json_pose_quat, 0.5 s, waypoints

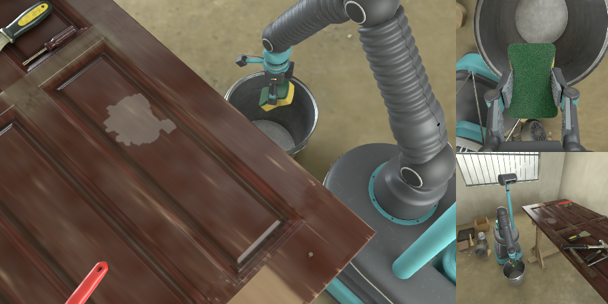R 503 -7 374, -10 2 -99, 57 -82 -7, 47. Camera 0 769 1892, 28 -33 -90, -71 -70 4
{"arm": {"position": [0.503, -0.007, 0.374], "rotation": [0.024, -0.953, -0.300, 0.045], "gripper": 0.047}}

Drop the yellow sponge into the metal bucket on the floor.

{"arm": {"position": [0.508, -0.027, 0.278], "rotation": [0.021, -0.954, -0.295, 0.048], "gripper": 0.046}}
